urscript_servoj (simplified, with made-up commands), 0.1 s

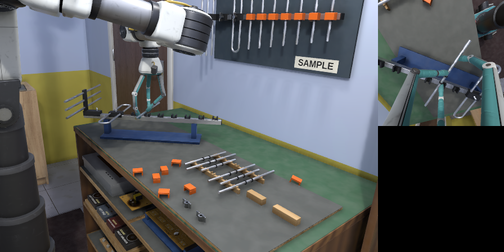R joints 74 19 -90 108 74 -90 -39, 489 55 135, 0 0 -100, -61 79 0, 73, tips 0 16 188, 49 28 200, -48 28 200. Torso joints 486. Base. Camera -85 -903 453, 59 75 -32, 79 -61 2
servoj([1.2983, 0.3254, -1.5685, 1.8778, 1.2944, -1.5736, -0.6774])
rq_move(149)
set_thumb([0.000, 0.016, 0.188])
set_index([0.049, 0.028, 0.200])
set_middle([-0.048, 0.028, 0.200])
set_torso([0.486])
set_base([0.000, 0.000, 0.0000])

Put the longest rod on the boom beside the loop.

servoj([1.3033, 0.1956, -1.5780, 1.7894, 1.2907, -1.5701, -0.7398])
rq_move(171)
set_thumb([0.000, 0.023, 0.185])
set_index([0.044, 0.019, 0.200])
set_middle([-0.044, 0.020, 0.200])
set_base([0.000, 0.000, -0.0001])
